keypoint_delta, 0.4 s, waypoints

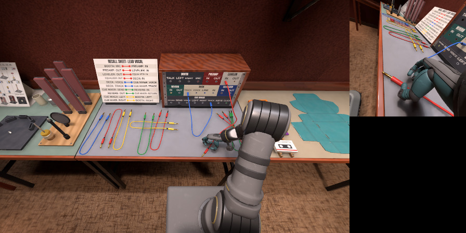R 185 685 374, -21 95 -23, -75 0 66, 13, tips 14 21 91, 14 58 92, 5 37 63. Base. Head 0 49. Camera 711, 0 75 66, 100 0 0

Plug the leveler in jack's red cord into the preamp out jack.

R493530492505500496498500501t499500500i500500500m500500500 B500500500
